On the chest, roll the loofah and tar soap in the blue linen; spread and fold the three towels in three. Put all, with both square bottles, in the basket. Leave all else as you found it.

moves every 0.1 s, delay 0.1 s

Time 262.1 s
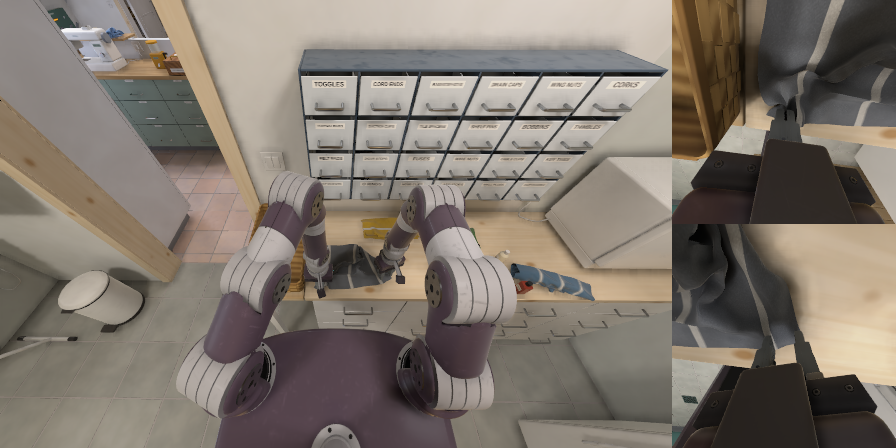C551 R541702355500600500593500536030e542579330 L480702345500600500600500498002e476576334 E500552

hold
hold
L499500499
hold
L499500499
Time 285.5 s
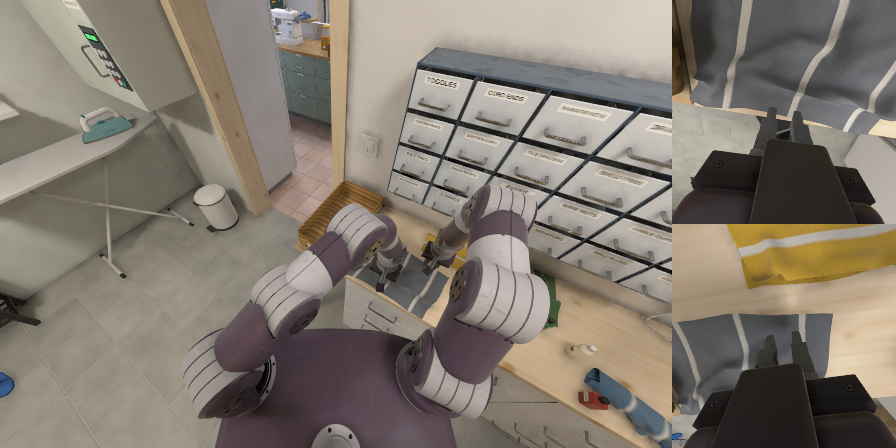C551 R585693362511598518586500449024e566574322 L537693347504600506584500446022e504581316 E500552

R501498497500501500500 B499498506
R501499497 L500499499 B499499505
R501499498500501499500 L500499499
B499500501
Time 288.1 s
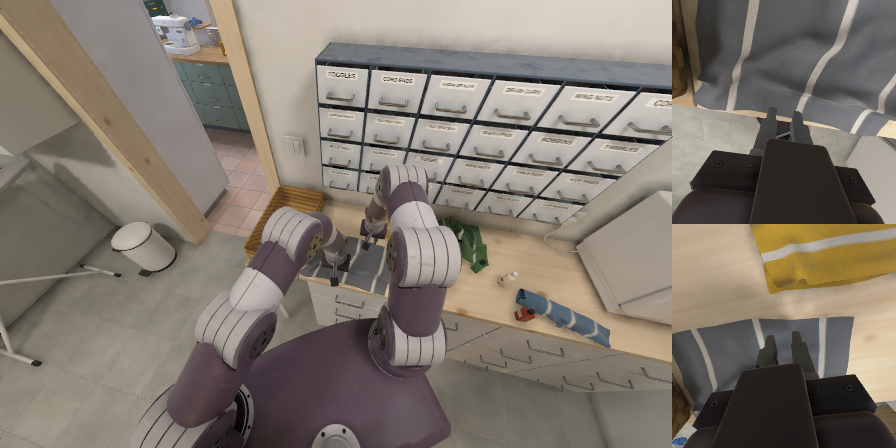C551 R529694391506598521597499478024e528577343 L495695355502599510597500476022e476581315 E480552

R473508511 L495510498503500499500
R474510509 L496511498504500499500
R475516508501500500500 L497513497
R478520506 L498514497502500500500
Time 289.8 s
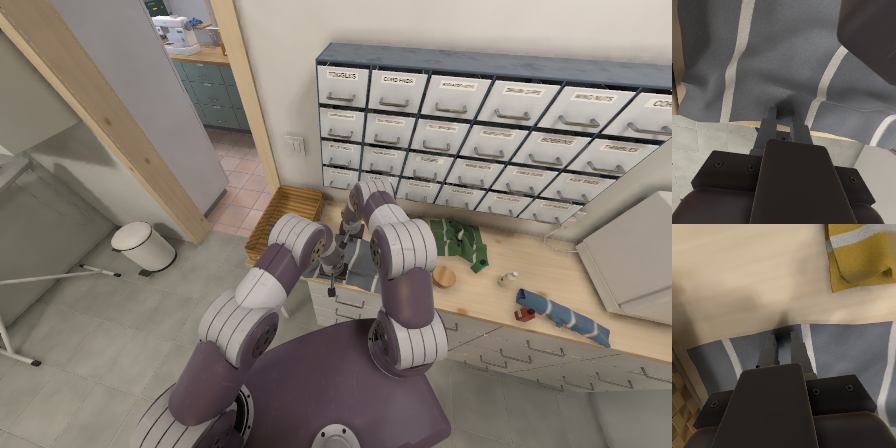C551 R511706400505597523597500476021e517591348 L495704354504598517597500476022e477587317 E480552

R502501505 L508502495
R502501504 L508502494
R502501504501500500500 L507502495
R502501504 L505502496
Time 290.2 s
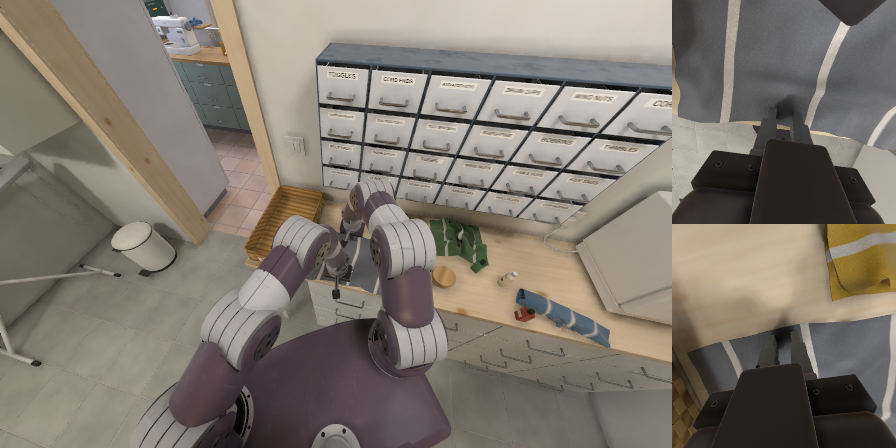C551 R512706402506597524597500476021e517592349 L498704353504598517597500476022e479587315 E480552

R501501503501500499500 L503502497
L501502497
hold
hold
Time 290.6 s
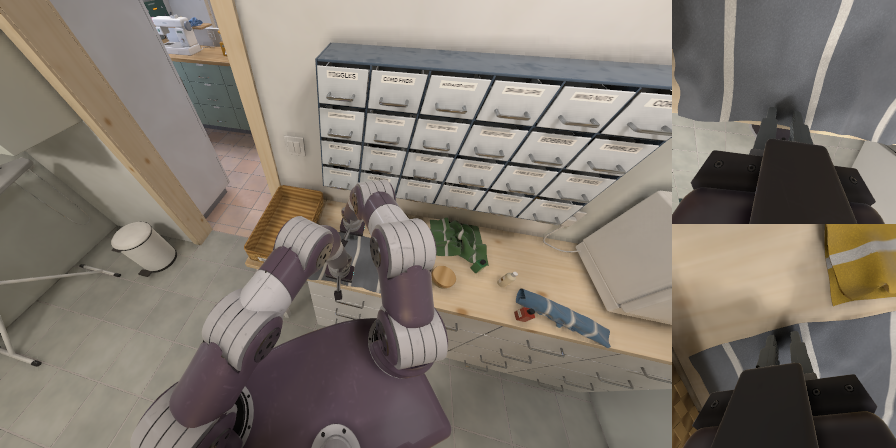C551 R512706403506597525597500476021e517593349 L500704352504598517597500476022e480587315 E480552

R503496498 L502497498
R506492496 L506493498
R513491494 L514491497
R520493491 L521493494
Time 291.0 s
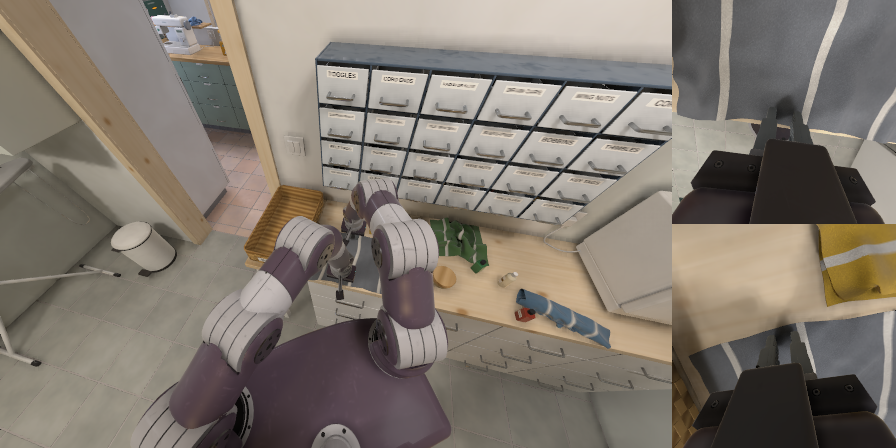C551 R514704402506597525597500476021e518591348 L502703351504599517597500476022e481586313 E480552

R525495490 L527496492
R528498490500500500510 L530499492500500500508
R528502489 L529502493
R524505490 L525504494
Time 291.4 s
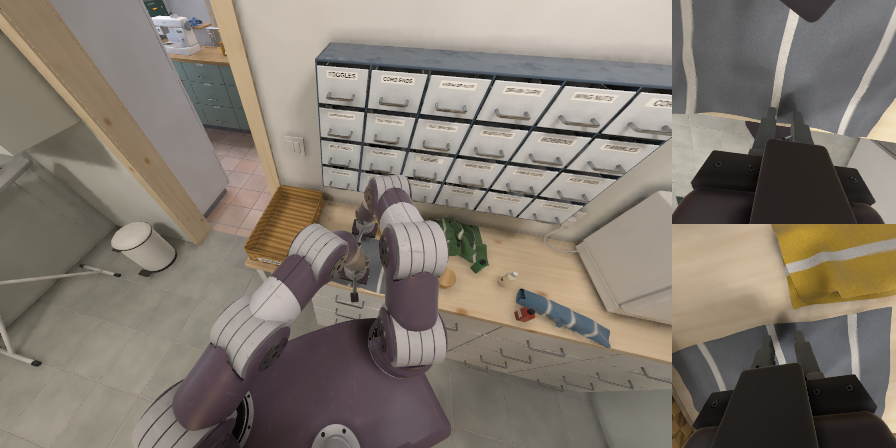C551 R525703398506597525597500476031e524588347 L514702349504599517597500476030e487587310 E480552

R517507493 L517507495
R509507495 L510508496
R503504497 L504505498
hold
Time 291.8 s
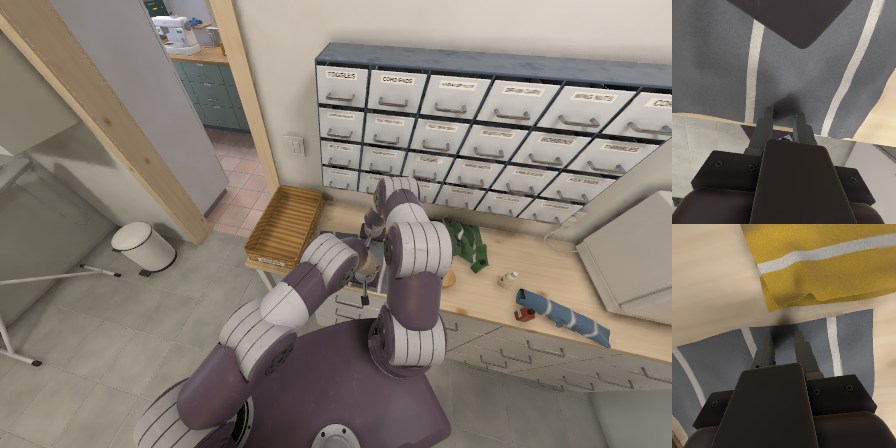C551 R532706396506597525597500476031e529589347 L521704348504599517597500476030e491592308 E480552

hold
R500502499500500500494 L498503499500500500495
R498502499 L497503499
R497501499500500500493 L496502499500500500494
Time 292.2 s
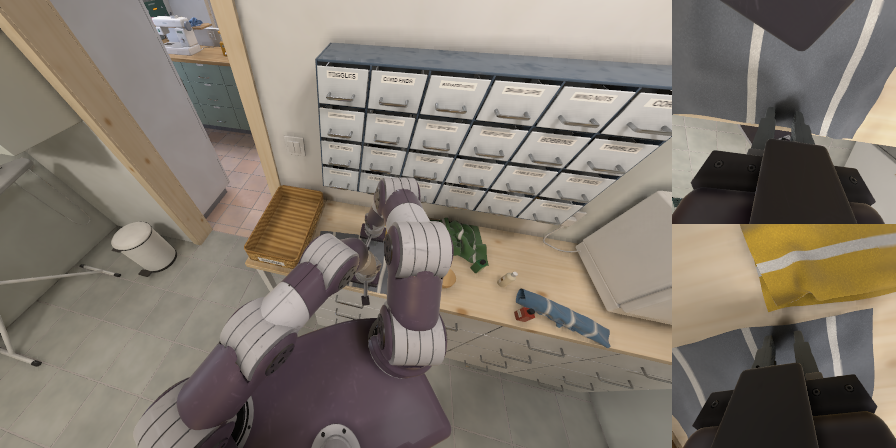C551 R532706397506597526597500476025e529589348 L521704348504598517597500476026e492592308 E480552

R497502499500500500493 L495503500
R496502500 L495503500500500500495
R496502500500500500493 L495503499
R496502499 L495503499500500501495
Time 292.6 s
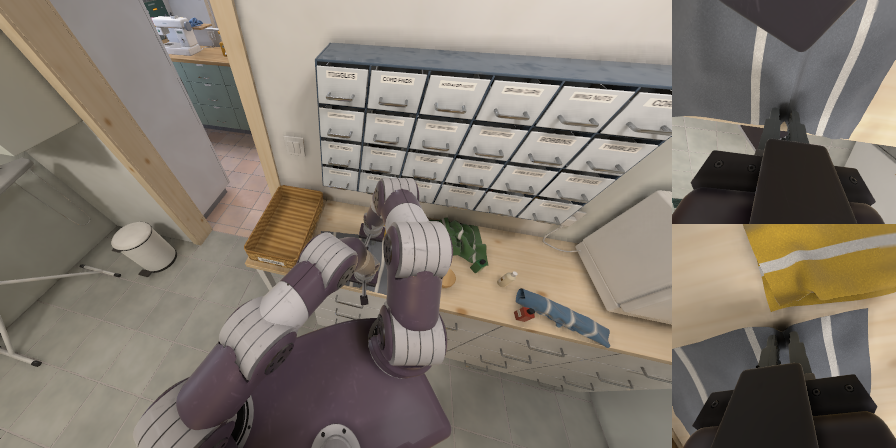C551 R531706397506596526597500476011e528589348 L520704348505598517597500476015e491592308 E480552

R497502499500500500497 L495503499
R497502499 L495503499500500500497
R496502500500500500497 L494503499
R496502500 L494503499500500500497
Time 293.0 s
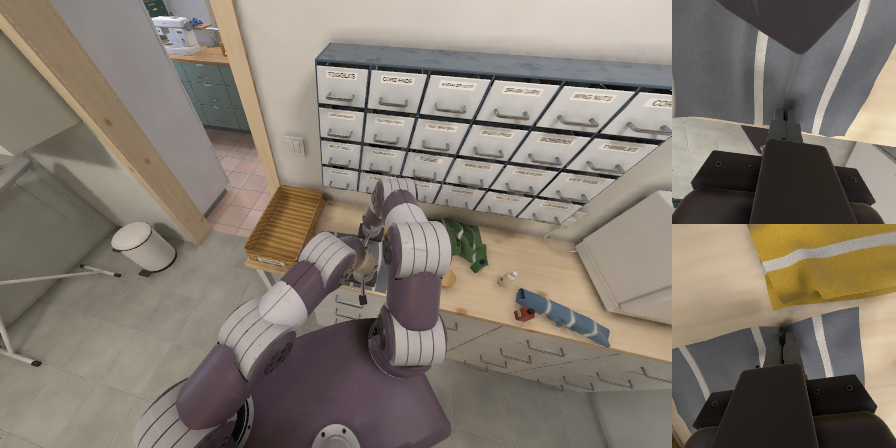C551 R530706397506596526597500476003e528589347 L519704349505598517597500476004e491591309 E480552

R497502501 L495503499
L496503499499500501500
R498502500500500500497
hold
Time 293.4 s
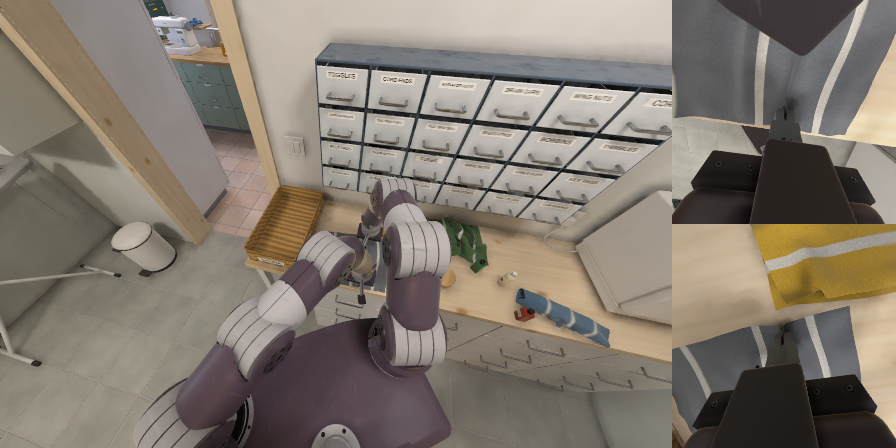C551 R529706397506597525597500476002e527589348 L518704349505598517597500476002e490591309 E480552

hold
hold
R498497500 L497498498
R497491500 L495492499
R495483501 L494483501
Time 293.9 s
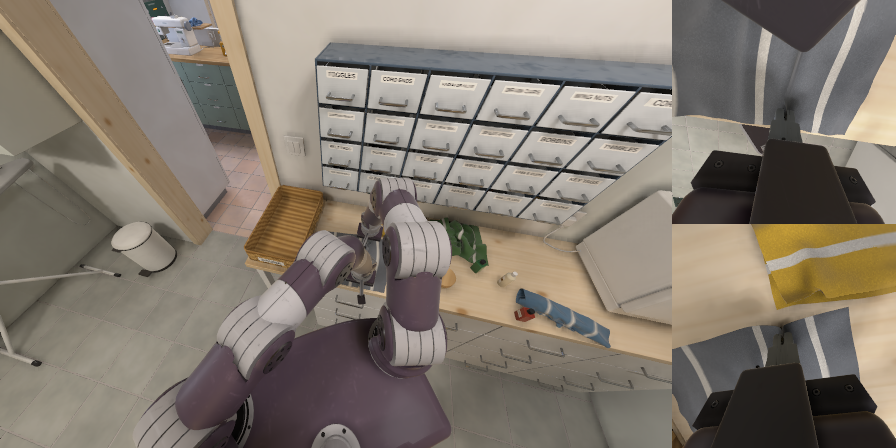C551 R529704397506597525597500476002e527588346 L517703348504599517597500476002e489589308 E480552

R492476500 L492476500
R488473500 L488473500
R486475502 L485475502
R483478504 L483478504
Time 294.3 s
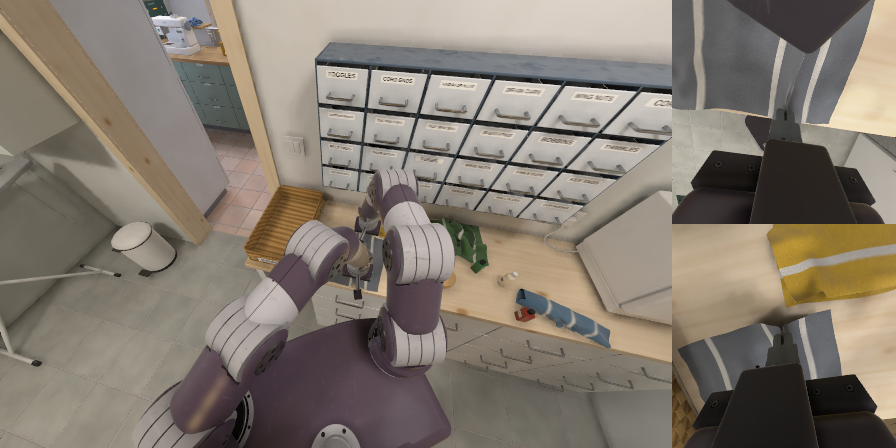C551 R525695398506596526597500476002e525582345 L513694349504598517597500476002e487582308 E480552

R479480505 L480480505
R477483505 L478484504
R476487504 L476487504
R475489505 L475489505
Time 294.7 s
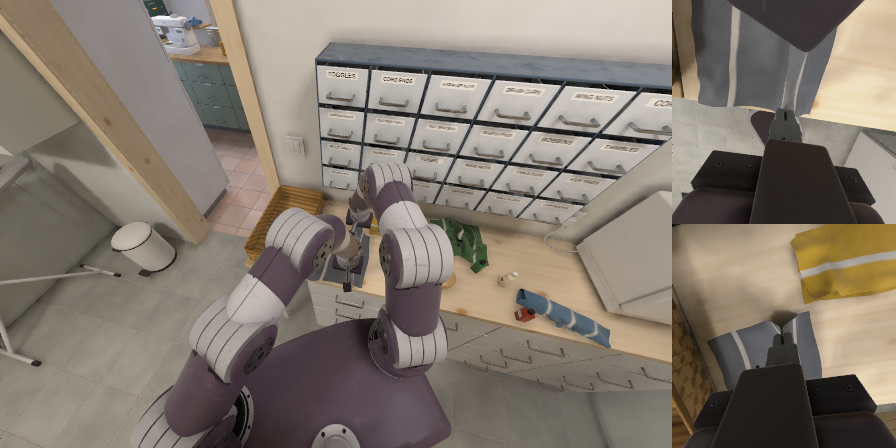C551 R516687400506597525597500476002e520576343 L505686351504599517597500476002e481574308 E480552

R473491506 L474491506
R473495506 L474495505
R473498506 L473498505
R473501505 L473502505
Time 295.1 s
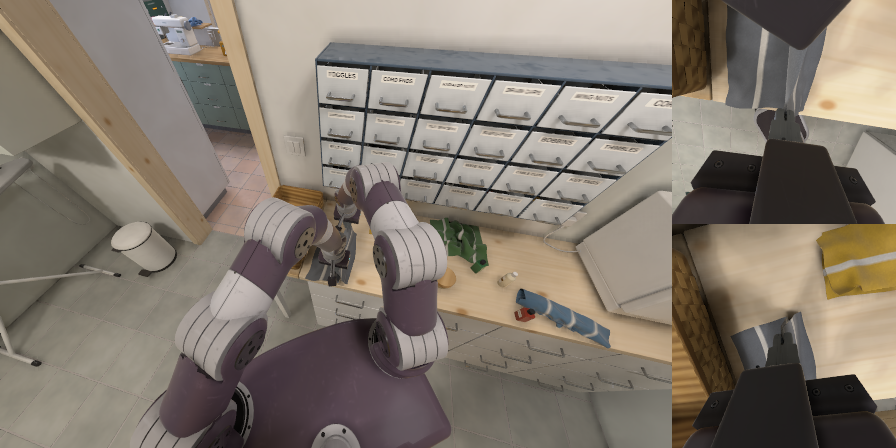C551 R503684403506597525597500476002e513577343 L492683354504599517597500476002e472570310 E480552

R472504506 L473505505
R474507505 L474507505
R476508505 L476509505
R478512505 L478512504
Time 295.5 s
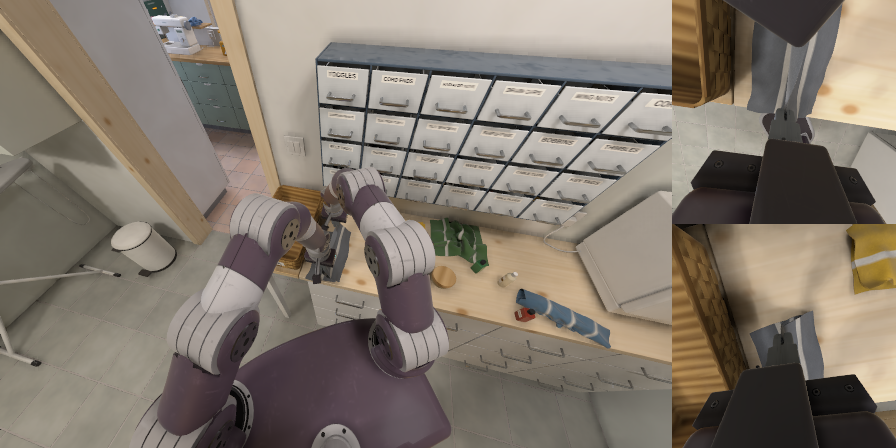C551 R492687406506597525597500476002e506583345 L481687357504599516597500476002e466571314 E480552

R480515504 L480515503
R485513503 L484514502
R490509501 L490509501
R495504500 L495504500
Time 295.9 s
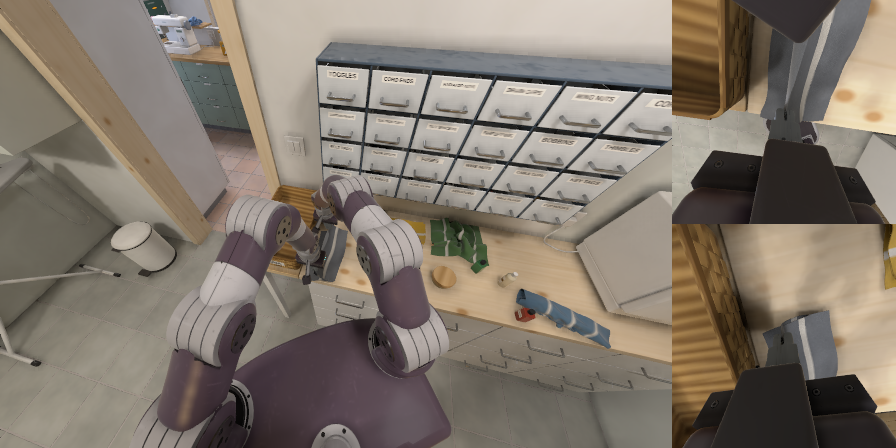C551 R486693407506597525597500476002e503588346 L475692359504599516597500476002e463575317 E480552

L499500499
hold
hold
L499500499
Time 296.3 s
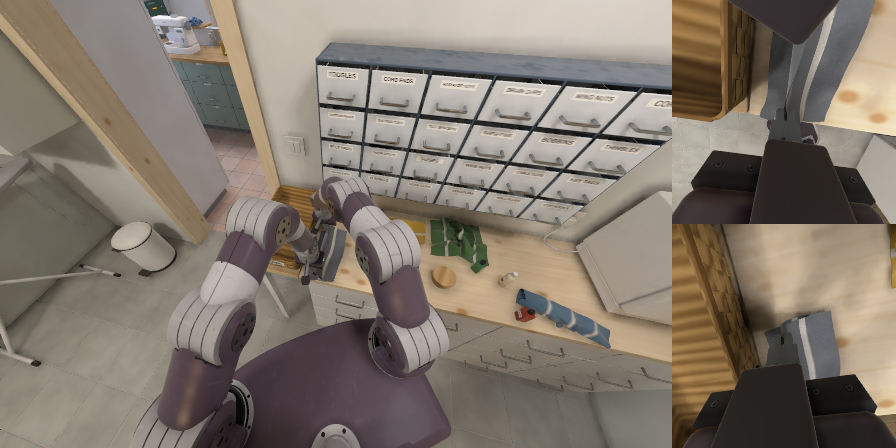C551 R485694407506597525597500476002e502590347 L474693359504599517597500476002e462576317 E480552

R497503499500500501500 L497503499500500501500
R494507499501500502500 L494507499501500502500
R490514499502500504500 L490514499501500504500
R488520499502500506500 L488520499501500505500
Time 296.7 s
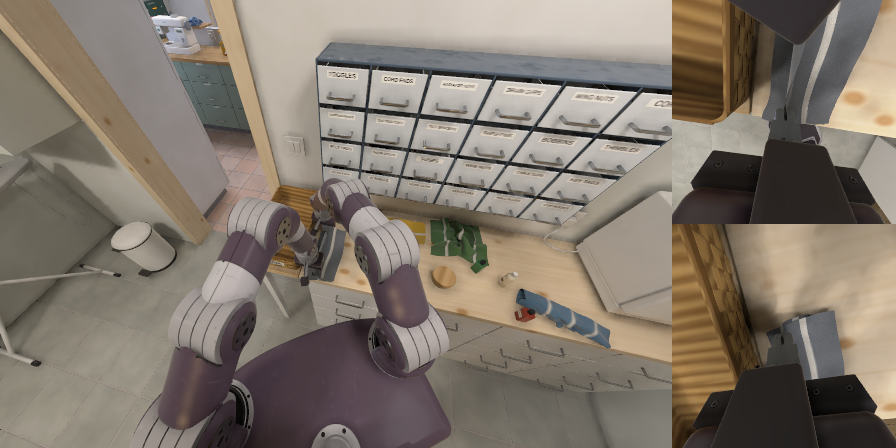C551 R483698407503597526597503476002e501593347 L472696359501599517597503476002e462579319 E480552

R491517500502500505500 L490517499502500504500
R495510499501500503500 L494511499502500503500
R497504498
hold
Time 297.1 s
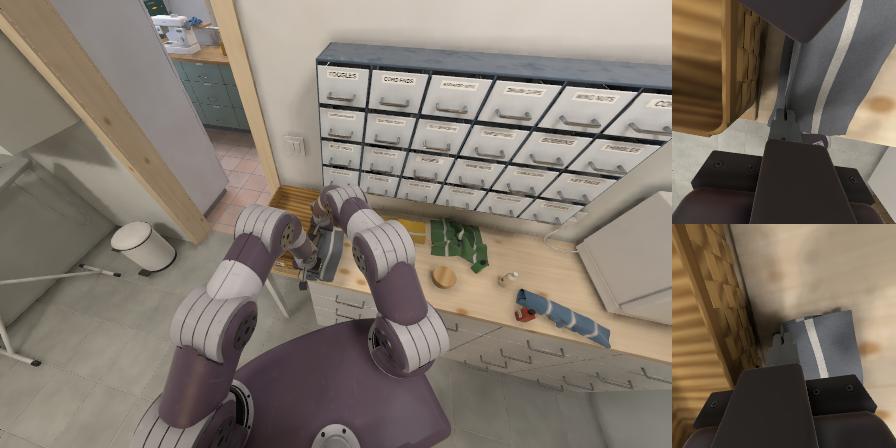C551 R480703408498596527597509476002e501596348 L469702359496598519597508476002e462583319 E480552

hold
hold
R500502499500500500510 L499501499500500501510
R500502499500500501518 L498501499500500501518
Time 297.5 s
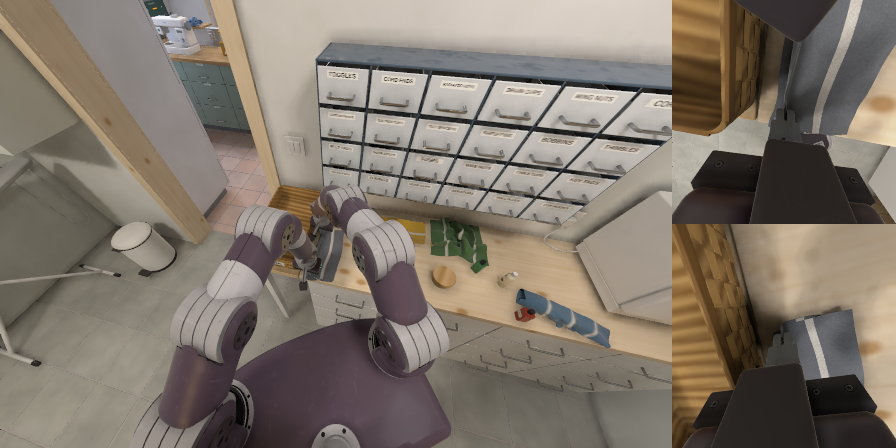C551 R480703408498596527597509476008e501597348 L469702359496598519597509476012e463584320 E480552

R499501499 L498500499500500501500
R497499500501500501500 L497499499500500501500
R494499500 L495499500
R493499500 L493500500
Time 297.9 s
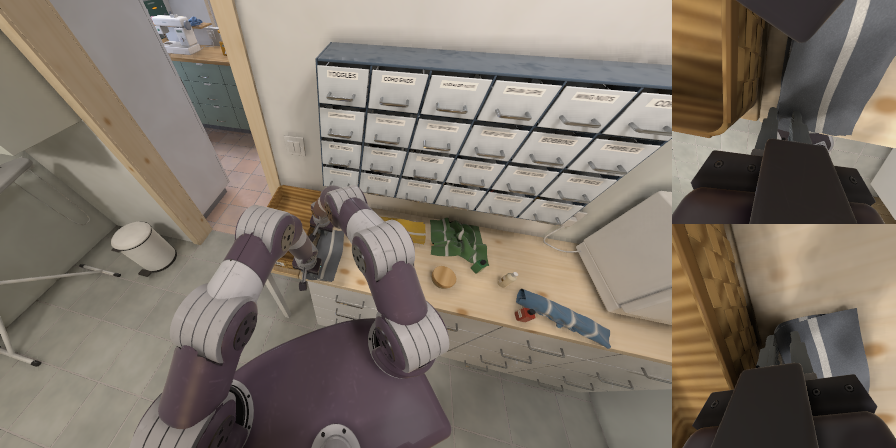C551 R479704408497596528597510476021e501597348 L468702360495598519597510476020e462584319 E480552

R494499500 L494500500
R496500499 L496500500
R498499499 L498499499
hold
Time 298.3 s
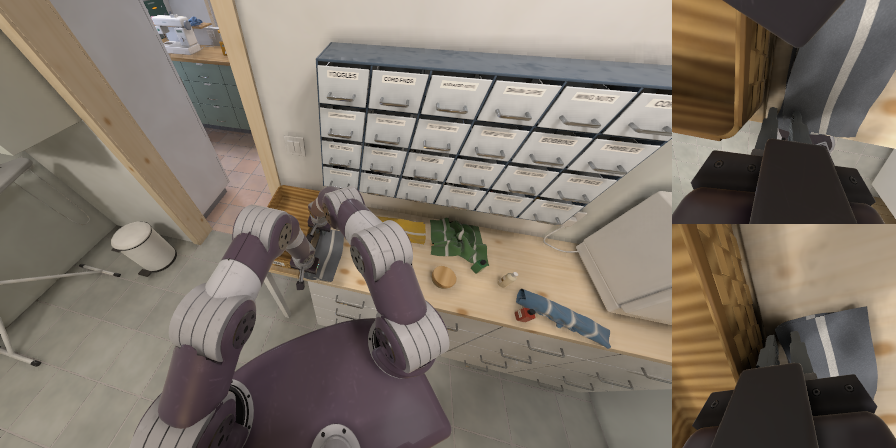C551 R477704408497596528597510476021e500598348 L466703360495598519597510476020e461584320 E480552

hold
hold
R500498499 L499499499
R500494499 L499495499
R500488498 L500488498
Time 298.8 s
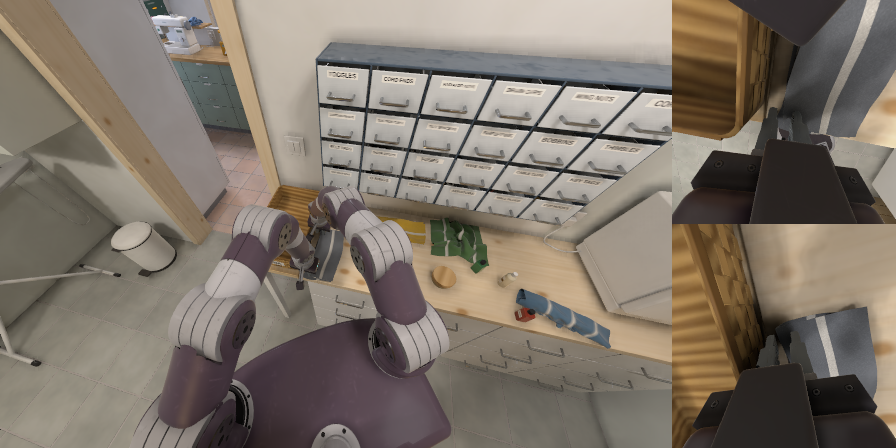C551 R477703408497596528597510476021e500598348 L465702360494598519597510476020e461584320 E480552

R503479496500500499500 L503479498500500499500
R507472495499500498500 L507473497500500498500
R512472492499500496500 L512473496499500497500
R516475491499500495500 L517475494499500496500
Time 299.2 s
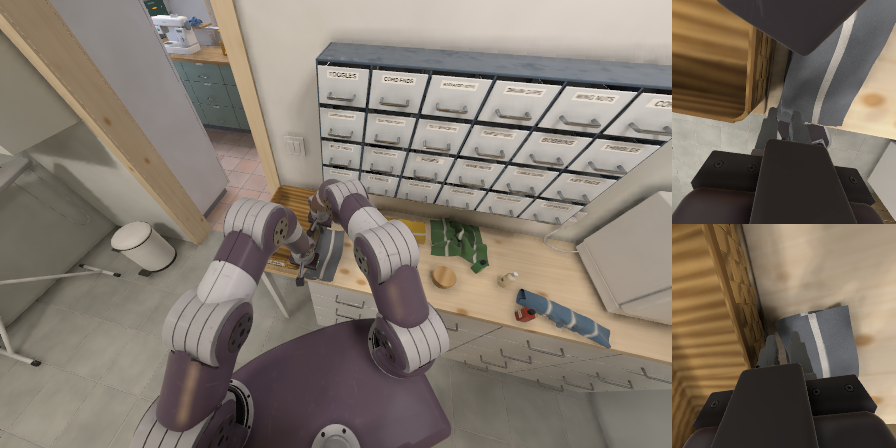C551 R479694407498596527597508476021e501591346 L468693360497598519597508476020e461577318 E480552

R520478490498501495500 L522478492499500495500
R523481489498501496500 L524482491499500495500
R520487491499500497500 L519488492
R514493493499500497500 L513492494499500498500
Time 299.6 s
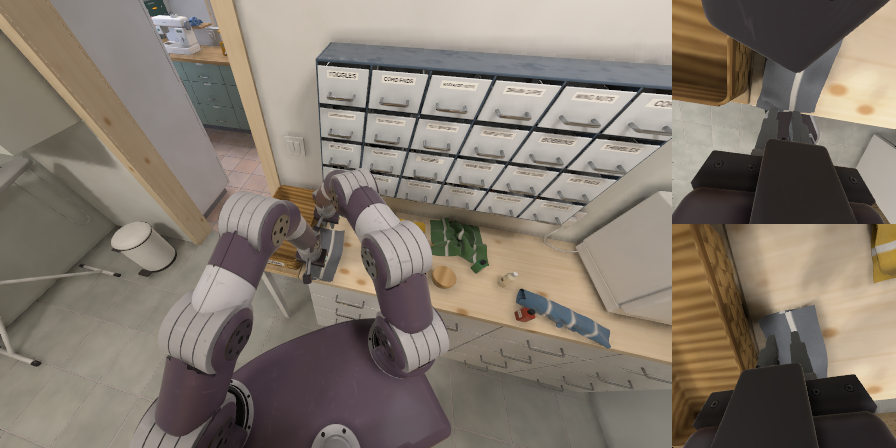C551 R489685403505597526597502476021e505580343 L478684356503598518597501476020e464568313 E480552

R506496496 L507497496
L502499498
hold
hold
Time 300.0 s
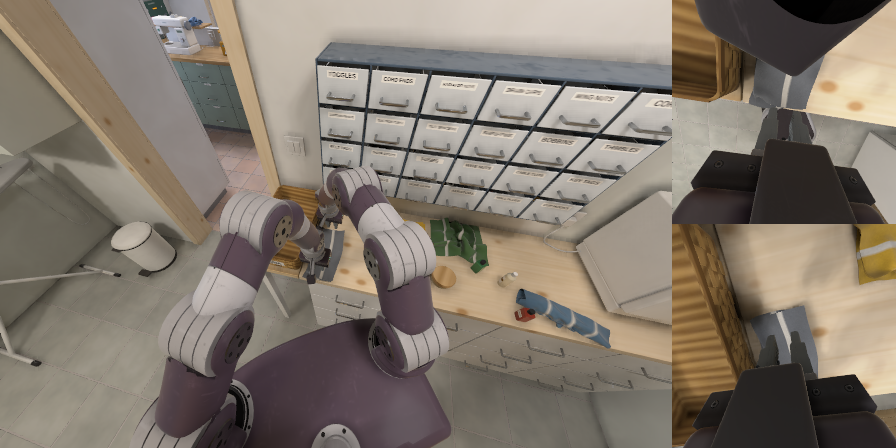C551 R490684402506597525597500476021e506579342 L480683356504599517597500476020e464568312 E480552

R500499499
hold
R500498498 L497499500500499500500
R501497497500499501500 L494498502500497500500
R502496494500498501500 L488497506501494500500
R504494492499497502500 L480496510501490500500
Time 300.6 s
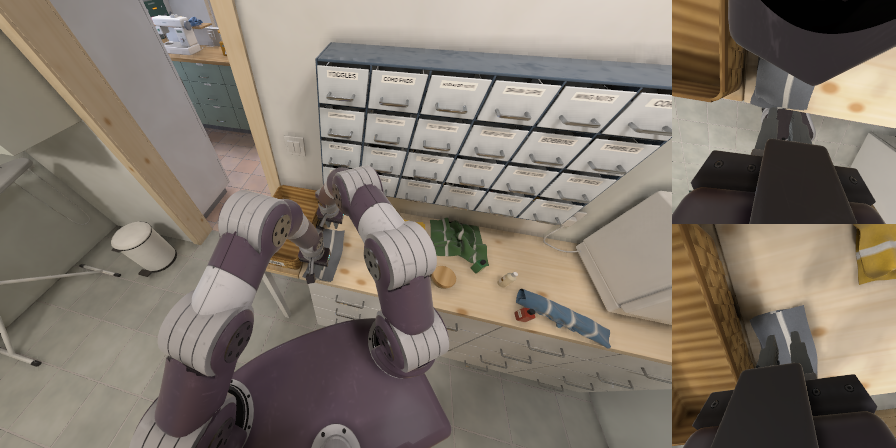C551 R491684402505597525597501477021e506578341 L478683357504599517598500479020e463568312 E480552

R505493490499496502500 L476495512501487500504
R505493489499496502500 L475495512501486500500
R505493489498496502500 L475495512501486500500
R505493490498496502500 L475495513501487501500
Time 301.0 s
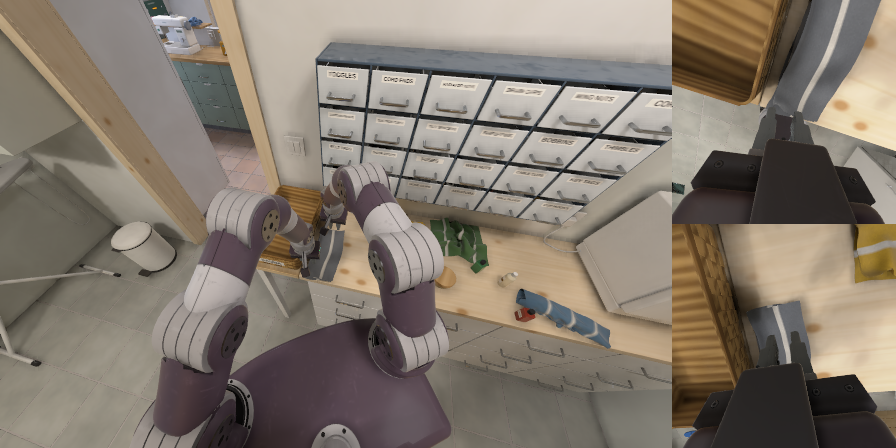C551 R493682398501597524598503482021e509574340 L469681361501598518600500496024e458567314 E480552

R505493490499496502500 L475495513501487501500
R505493489499497502500 L475495513501486500500
R504492490498497502500 L475495512501486500500
R505493490498496502500 L475494512501487501500
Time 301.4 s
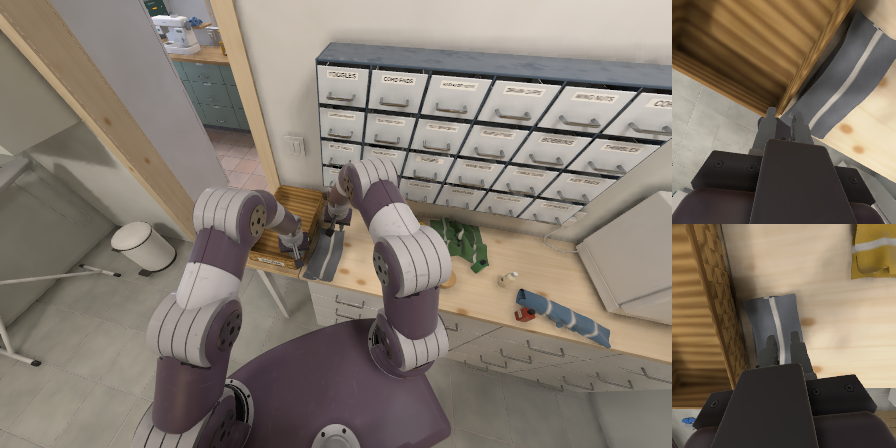C551 R495679394497597522599506487021e512570338 L458680368497598519599500516024e452568316 E480552

R504494491499496502508 L478495511501489501506
R503495493499498502500 L485496508501492500500
R502497495499499501500 L491498503501495500500
L497499500
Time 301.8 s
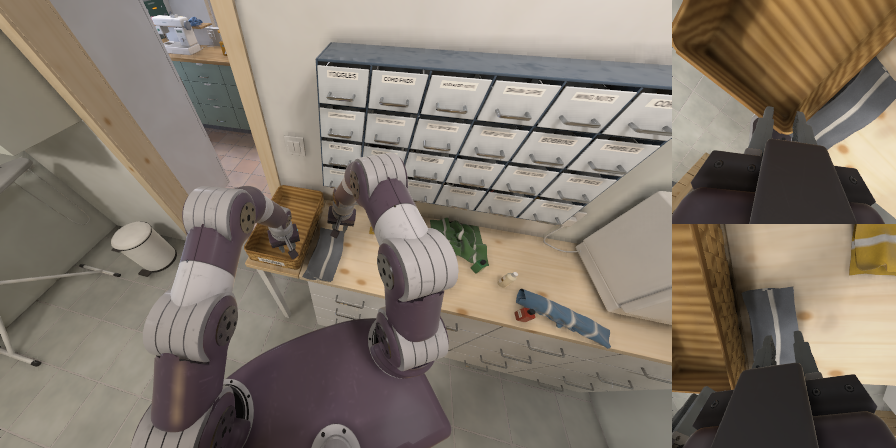C551 R497676391493598520599509492029e515567336 L449678373494598519594500534030e448569317 E480552

hold
L500499499
hold
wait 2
B499498497
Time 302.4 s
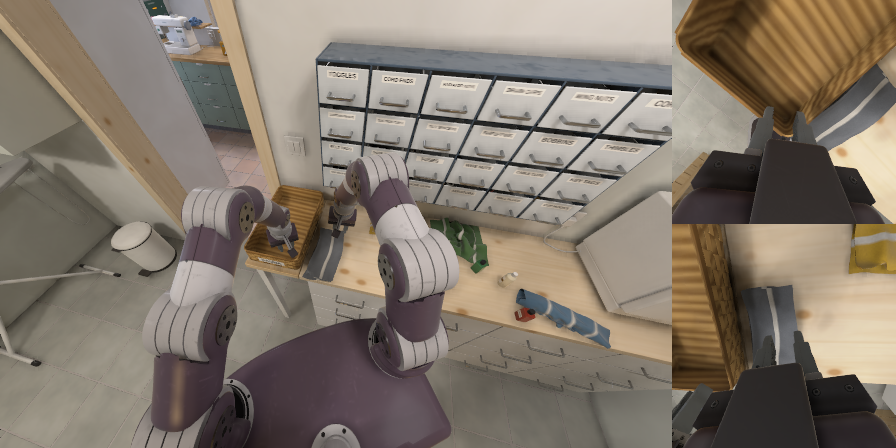C551 R497676391493598520599509492029e515567336 L448678373493598519594500534030e448569317 E480552

B496491488
B492482475
B488473461
B484465449
